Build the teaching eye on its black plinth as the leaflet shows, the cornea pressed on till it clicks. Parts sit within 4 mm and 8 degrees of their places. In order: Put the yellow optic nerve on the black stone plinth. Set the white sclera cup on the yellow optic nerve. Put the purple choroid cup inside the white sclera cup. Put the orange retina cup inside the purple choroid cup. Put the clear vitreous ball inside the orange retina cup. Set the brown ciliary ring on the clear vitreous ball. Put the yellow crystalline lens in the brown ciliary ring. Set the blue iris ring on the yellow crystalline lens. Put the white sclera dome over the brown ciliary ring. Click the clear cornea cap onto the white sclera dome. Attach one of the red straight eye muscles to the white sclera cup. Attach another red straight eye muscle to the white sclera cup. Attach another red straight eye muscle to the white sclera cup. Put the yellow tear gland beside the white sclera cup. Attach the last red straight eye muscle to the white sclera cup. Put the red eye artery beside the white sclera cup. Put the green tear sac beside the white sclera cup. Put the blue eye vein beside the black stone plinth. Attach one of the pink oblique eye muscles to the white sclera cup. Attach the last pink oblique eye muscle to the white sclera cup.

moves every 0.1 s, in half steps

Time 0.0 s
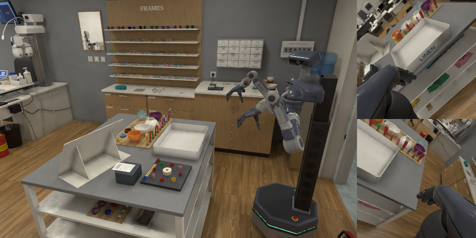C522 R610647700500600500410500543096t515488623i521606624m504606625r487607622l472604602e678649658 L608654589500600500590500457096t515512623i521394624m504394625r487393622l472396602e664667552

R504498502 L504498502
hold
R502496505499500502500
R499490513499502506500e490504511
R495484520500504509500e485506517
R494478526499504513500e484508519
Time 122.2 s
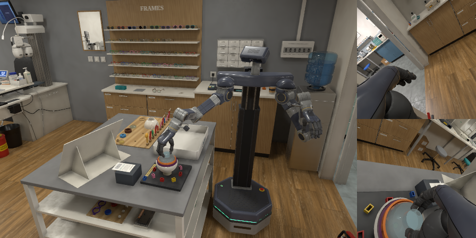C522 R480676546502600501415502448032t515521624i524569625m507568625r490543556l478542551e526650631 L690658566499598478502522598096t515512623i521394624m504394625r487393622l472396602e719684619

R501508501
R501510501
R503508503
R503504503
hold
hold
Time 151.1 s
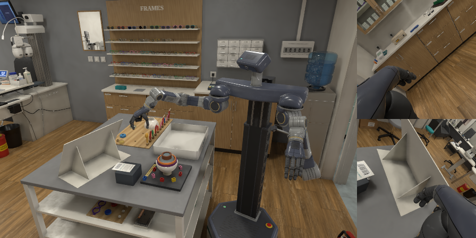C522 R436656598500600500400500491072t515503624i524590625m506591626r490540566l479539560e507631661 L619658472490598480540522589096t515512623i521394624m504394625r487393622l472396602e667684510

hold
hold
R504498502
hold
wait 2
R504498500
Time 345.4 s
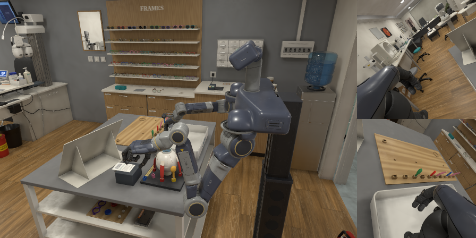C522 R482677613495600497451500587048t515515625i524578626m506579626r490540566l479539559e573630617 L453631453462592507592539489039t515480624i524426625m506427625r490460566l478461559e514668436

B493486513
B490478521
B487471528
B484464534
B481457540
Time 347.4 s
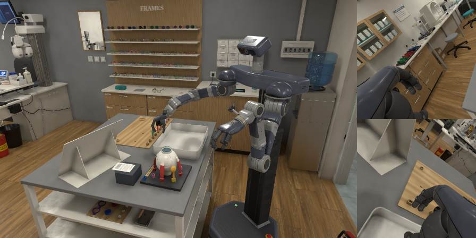C522 R463677626498600494406500535048t515515625i524578626m506579626r490540566l479539559e530630687 L544631485466592481577539550039t515480624i524426625m506427625r490460566l478461559e601668510

B486470529
B489477521
B493485514
B497493507
hold
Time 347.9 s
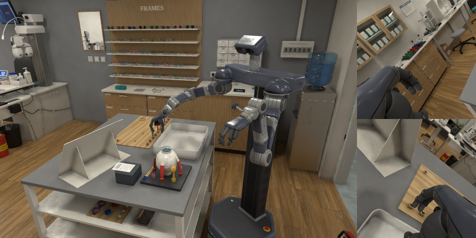C522 R460677627498600494404500528048t515515625i524578626m506579626r490540566l479539559e523630692 L552631492467592478573539556039t515480624i524426625m506427625r490460566l478461559e607668521

hold
hold
hold
hold
hold
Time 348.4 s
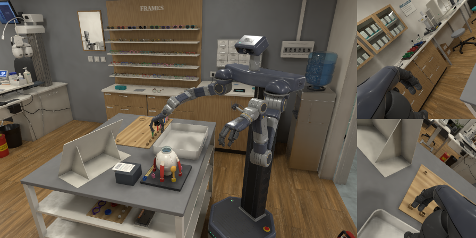C522 R461677626498600494404500528048t515515625i524578626m506579626r490540566l479539559e523630692 L552631491467592479573539556039t515480624i524426625m506427625r490460566l478461559e607668521

hold
hold
hold
R503498504500498500500t500501500i500498500m500498500
R501502525500492500500t500506500i500494500m500494500
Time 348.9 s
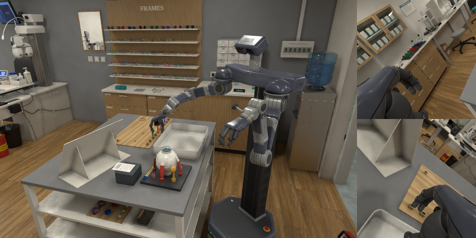C522 R461677626499600494404500528048t515515625i524578626m506579626r490540566l479539559e523630693 L552631491468592479573539556039t515480624i524426625m506427625r490460566l478461559e607668521

R498508550500484500500
R495514575500476500500t500505500i500495500m500494500e562494556
R495516593499470502500t500503499i500497499m500498499e575488561
R494516601499466502500t501507499i500495499m500496499r500500498l500500498e579484558
R494518601498464499500t500501500i500500499m500499500r500500501l500499500
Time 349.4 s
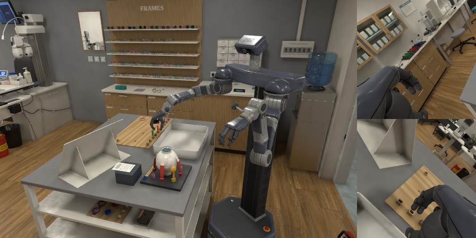C522 R459681647500600494400500504032t515523624i524570625m506571625r490540565l479539559e540628707 L552631491467592479573539556039t515480624i524426625m506427625r490460566l478461559e607668521

R493518603498464499500i500501500r500500501l500500501
R493518603500466500500m500501500
R493516603501466503500
R494516601499466502500
R493516597500466500500
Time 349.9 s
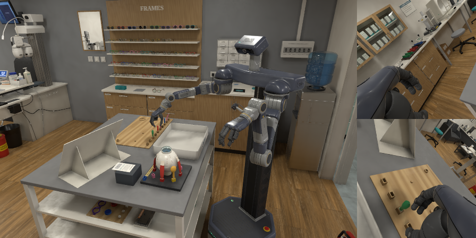C522 R456686675502600493404500472033t515523625i524571625m506571625r490540566l478539560e553626713 L552631491467592479573539556039t515480624i524426625m506427625r490460566l478461559e607668521

R495516589500466500500
R497512572499472502500
R499508548499480502500e487506494
R499502524502490501500e490496497
hold
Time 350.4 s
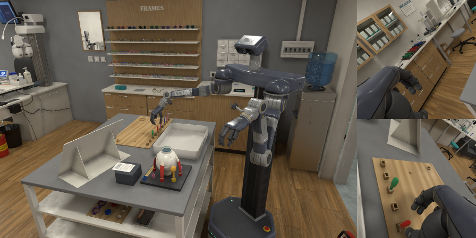C522 R455689692503600493412500453033t515523625i524571625m506571625r490540566l478539560e552629711 L552631491468592479573539556039t515480624i524426625m506427625r490460566l478461559e607668521

hold
hold
hold
hold
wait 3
R505516498t500506500i500496500m500495500
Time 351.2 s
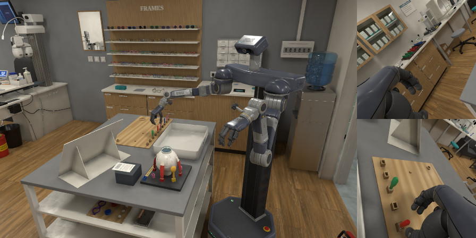C522 R455689692503600494412500453033t515523625i524571625m506571625r490540566l478539560e552629711 L552631491468592479573539556039t515480624i524426625m506427625r490460566l478461559e607668521

R505532498
R504538497t500506500m500495500
R503532499t500505500i500496500m500495500
R503518499t500504500m500495500
Rt500504500i500496500m500495500
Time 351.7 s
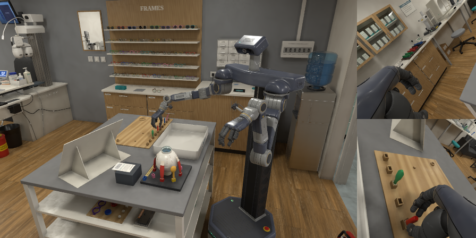C522 R455698692503600494412500453018t515531625i524565625m506563625r490540566l478539560e551634709 L552631491468592479573539556039t515480624i524426625m506427625r490460566l478461559e607668521

Rt500505500i500496500m500495500
Rt500505500i500496500m500495500
Rt500505500i500496500m500495500
Rt500505500i500496500m500495500
Rt500500499i500496501m500499500
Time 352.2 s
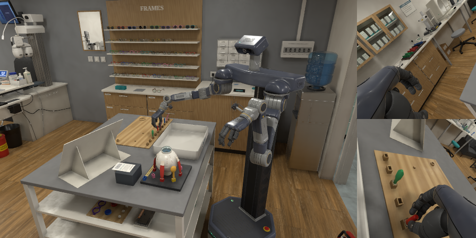C522 R455698692503600494412500453007t515536625i524559625m506557626r490540566l478539560e551634709 L552631491468592479573539556039t515480624i524426625m506427625r490460566l478461559e607668521

Ri500496500
Ri500495500
Ri500493500
Rt500506499i499498499m500497499r500500499l501500499
Rt501511497i499497498m500495498r500500497l501500497
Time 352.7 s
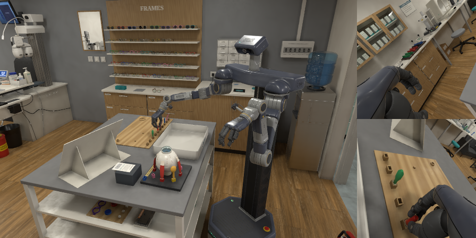C522 R455698692503600494412500453005t515535624i524554626m506556625r490540566l479539560e551634709 L552631491468592479573539556039t515480624i524426625m506427625r490460566l478461559e607668521

R504494500t501510497i499499498m500496498
R504476500t501507498r500500497l501500497
R504456495t500505499r500500497l500500498e501474512
R503450479l500500498
R506454461m500497499r500500497l500500498
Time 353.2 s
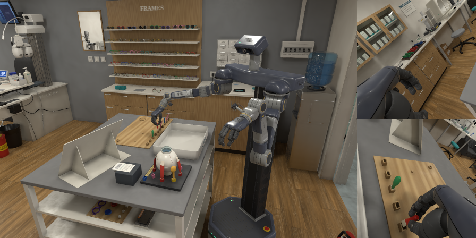C522 R455690690503600494412500453004t515536624i524555625m506556625r490540562l479539556e552630711 L552631491468592479573539556039t515480624i524426625m506427625r490460566l478461559e607668521

R509454435r500501498l500501498
R509452416e496470509
R508452404r500501499e484466506
R510454401m499496498r500501499e477464502
R511458399500502500500t501506498l500501499
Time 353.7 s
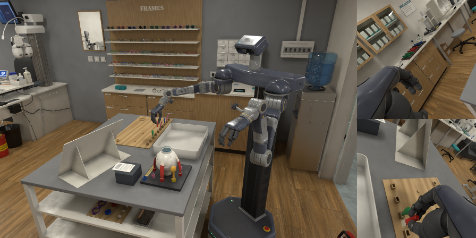C522 R457678668503600494412500453004t515537624i524555625m506556625r490541559l478540554e550622713 L552631491468592479573539556039t515480624i524426625m506427625r490460566l478461559e607668521

R511462399r500501498
R511462399
R511464399i499497499e452468484
R512468397
R511472394498502499500t500503499i499498499m501497499r500500501
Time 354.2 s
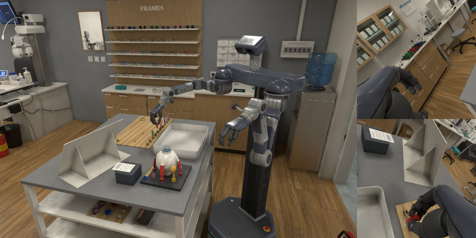C522 R459669640503600494412500453003t516537624i524555625m506556625r490542558l478541553e538614709 L552631491468592478573539556039t515480624i524426625m506427625r490460566l478461559e607668521

R511474394l501499501
R511478394t500504499e434484453
R511484394r500500501e433484446
R511490394e434486439
R511498394500502500500
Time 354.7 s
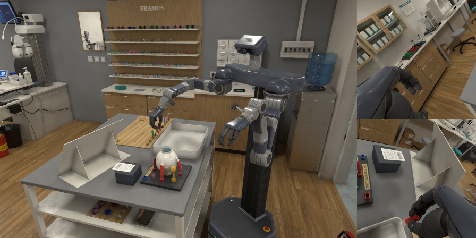C522 R462664611504600494411500454004t516536624i523555625m507556625r490542559l479540554e521610696 L552631491468592479573539556039t515480624i524426625m506427625r490460566l478461559e607668521

R511506394
R510516401
R510528409e456514426
R510542425499502502500
R509552440
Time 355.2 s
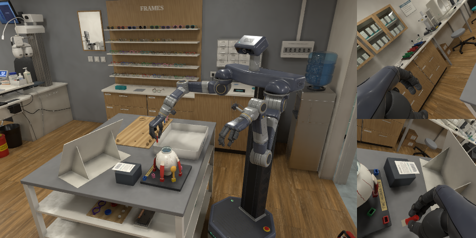C522 R463669587504600494411501455004t516536624i523555625m507556625r490542559l479540554e507613676 L552631491468592479573539556039t515480624i524426625m506427625r490460566l478461559e607668521

R506564454
R504572469e493538463
R504564482
R503548493t500506498
R504526500t500505499i500498500
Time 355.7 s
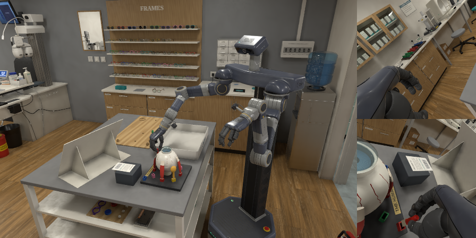C522 R464688577503600494410500456004t516536624i523555625m507556625r490542559l479540554e506623668 L552631491467592479573539556039t515480624i524426625m506427625r490460566l478461559e607668521

R504508502m499497499
Rt500504499
hold
R502498501502500501500
R501500503503498504500
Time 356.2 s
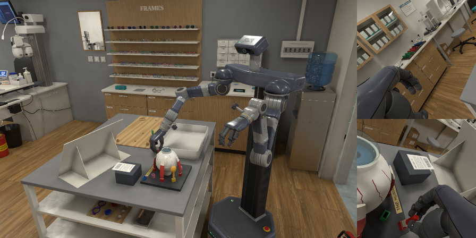C522 R464689577503600494410500456004t516536624i524555626m506556626r490542559l479540554e506624668 L552631491467592479573539556039t515480624i524426625m506427625r490460566l478461559e607668521

R501502503504496506500
R504502502
R504504502
R502506501502500501500
R502504501
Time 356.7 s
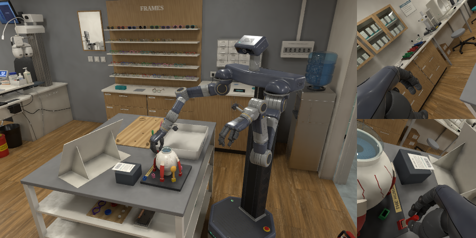C522 R464690577500600496411498454004t516536624i524555626m506556626r490542559l479540554e506624668 L552631491467592479573539556039t515480624i524426625m506427625r490460566l478461559e607668521

R502504501
R502504501
R502506501
R502508501
R502510501
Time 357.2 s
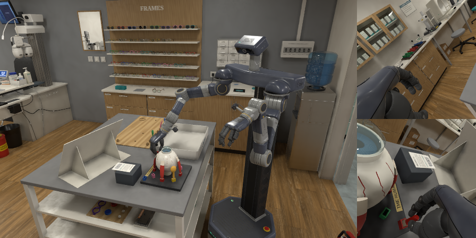C522 R464692577500600496411499454004t516536624i524555626m506556626r490542559l479540554e506625667 L552631491467592479573539556039t515480624i524426625m506427625r490460566l478461559e607668521

R502510501
R502510501
R504510502
R504508502e499500497
R502502501
